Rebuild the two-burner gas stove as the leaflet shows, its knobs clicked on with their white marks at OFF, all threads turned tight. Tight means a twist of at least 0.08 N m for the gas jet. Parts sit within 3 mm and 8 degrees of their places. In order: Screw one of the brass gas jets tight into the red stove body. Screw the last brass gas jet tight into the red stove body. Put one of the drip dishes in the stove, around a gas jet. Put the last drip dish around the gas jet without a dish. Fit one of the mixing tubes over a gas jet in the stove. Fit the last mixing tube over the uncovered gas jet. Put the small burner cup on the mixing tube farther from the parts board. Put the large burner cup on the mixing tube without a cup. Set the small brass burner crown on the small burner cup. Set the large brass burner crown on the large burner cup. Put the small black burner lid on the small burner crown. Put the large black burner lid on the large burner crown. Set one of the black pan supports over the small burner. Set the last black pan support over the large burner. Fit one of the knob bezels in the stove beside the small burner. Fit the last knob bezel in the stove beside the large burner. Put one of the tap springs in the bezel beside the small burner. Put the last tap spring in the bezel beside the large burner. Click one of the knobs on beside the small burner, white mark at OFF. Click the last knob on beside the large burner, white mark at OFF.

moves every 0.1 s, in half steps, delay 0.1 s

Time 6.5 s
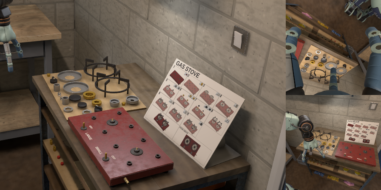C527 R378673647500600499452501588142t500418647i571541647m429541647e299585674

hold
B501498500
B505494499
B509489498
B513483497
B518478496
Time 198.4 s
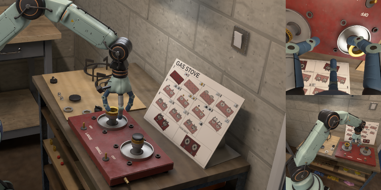C527 R488707625501600499485501599068t500458647i536521647m463521647e409610639

R443500590
R444500588
R443500590
R444500588
R443500590
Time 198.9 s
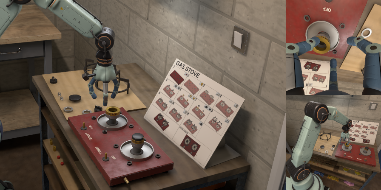C527 R472707650501600499485502599068t500458647i536521647m463521647e397600650

R443498590
R441500588
R443502587
R444502588
R444508588
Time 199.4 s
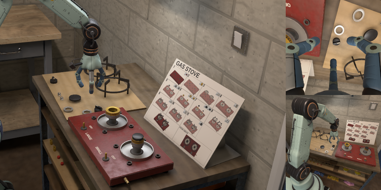C527 R456707675501600499485502599068t500458647i536521647m463521647e387595657

R446516587
R444526585
R449536579
R457552569
R466562556
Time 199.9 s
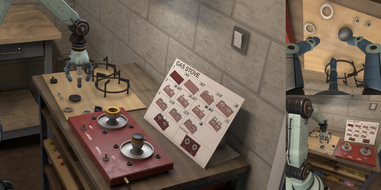C527 R442716698501600499484501599068t500458647i536521647m463521647e385597665

R475572538
R486574523
R494560511
R498540501
R500520500
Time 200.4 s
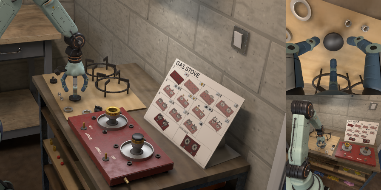C527 R439733704501600499484501599068t500458647i536521647m463521647e393603673

hold
hold
hold
R502510499
R502522499
R500526500
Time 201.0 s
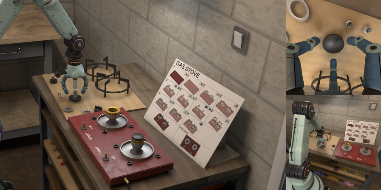C527 R439735704501600500484501599068t500458647i536521647m463521647e394605674

R500522500
hold
hold
R500500500
hold
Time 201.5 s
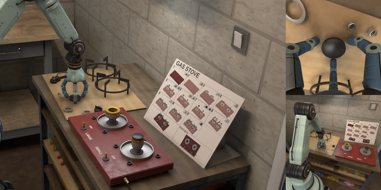C527 R439739704501600500484501599068t500458647i536521647m463521647e396606675

Rt500505500i495497500m505497500
hold
Rt500505500m505497500
Rt500505500i495497500m505497500
Rt500505500i495497500m505497500
Rt500505500i498499500m505497500
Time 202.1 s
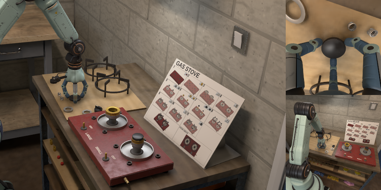C527 R439739704501600500484501599053t500466647i530518647m470517647e396606675

Rt500502500i497498499m503498499
Rt500505498i492495497m508496497
Rt500509497i487492495m512493495
Rt500510497i486492495m514492495
hold
Rm513493496
hold
Rt500510497
hold
R500496500
R500480500
R502456499
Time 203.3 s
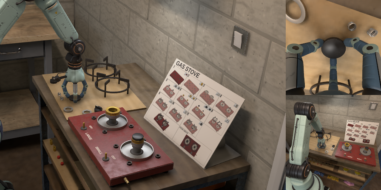C527 R439737704501600500484501599050t500467646i529517646m472516647e395605674

R506430492
R513414481
R524414466
R536424453
R547440438
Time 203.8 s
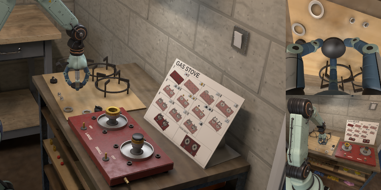C527 R444716696501600500484500599050t500467646i529517646m472516647e386597664

R555454426
R561466418
R563478416
R566488414
R566496414
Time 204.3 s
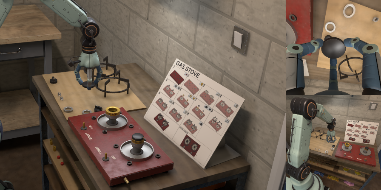C527 R460708674501600500484500599050t500467646i529517646m472516647e390597657

R564500412
R566500411
R566502411
R564504415
R555504426
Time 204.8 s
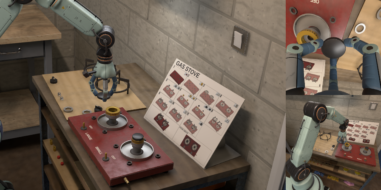C527 R478708650500600500485500599050t500467646i529517646m472516647e402604649

R545506439
R528512462
R515516481
R505510493
R502502499500500497500
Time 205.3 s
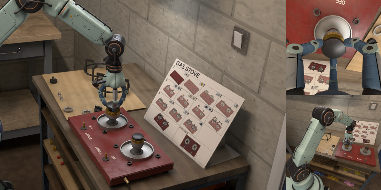C527 R485711640500600499485501599050t500467646i529517646m472516647e408609645

R498498501
hold
R500500500
R500506500
R498512501
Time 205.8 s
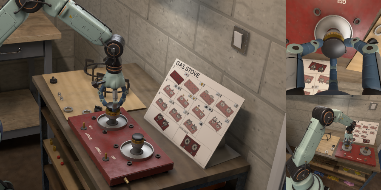C527 R485712640502600500484501599050t500467646i529517646m472516647e408609645

R498514501
R500512500499500498500
hold
hold
R500500500
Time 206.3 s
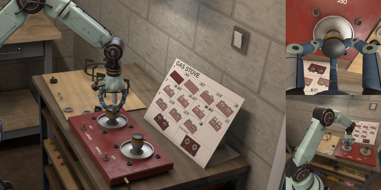C527 R485715640502600499484501599050t500467646i529517646m472516647e408609645

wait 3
Rt500505498i493496498m507497498
Rt500501500i499500500m501500500
Rt500498500i502501500m498501500
Rt500496500i503502500m497502500
Rt500492500i506504500m493504500
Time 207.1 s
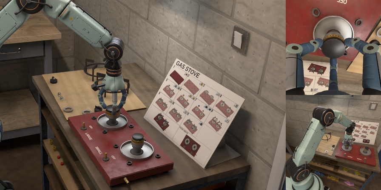C527 R485715640502600499484501599055t500464647i532518647m470517647e408609645

Ri505503500
Rt500496500m496502500
Rt500499500i501500500
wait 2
R498484501t500488500i510506500m490506500
R500468506t500476500i520512500m479512500
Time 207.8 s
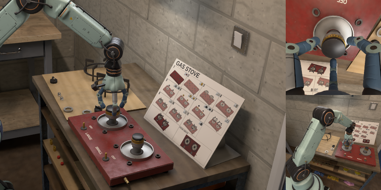C527 R485714640502600499484501599068t500458647i536521647m464521647e408609646

R498462528t500468500i529517500m471517500
R496464554500502500500t500476500i523514499m477514499
R492472573501506502500
R491482584501510502500t500495499i505503499
R492490589501514502500
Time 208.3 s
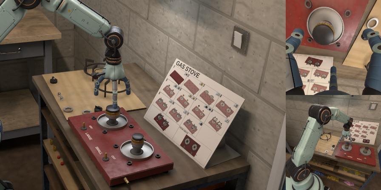C527 R484705653502600499488501599140t500422647i567539647m433539647e404606651

R494492590500516500500t500499500
R492496589500516500500
R492498589501518502500
R492500589501518502500
R492500589501518502500
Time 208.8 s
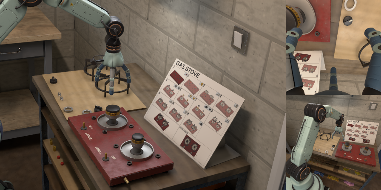C527 R482704678501600499504501600142t500421647i568540646m432540647e404607661

R491500590503518500500
R491502587502518499500
R493504586500518500500
R494506587501518502500
R492510589501518502500
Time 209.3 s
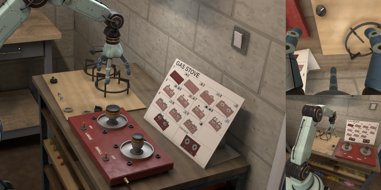C527 R480704702501600499521501598142t500421647i568540646m432540647e405612671

R492514589502516499500
R493522583502514499500
R493530577501512502500
R495540558501508502500
R497544537502506499500
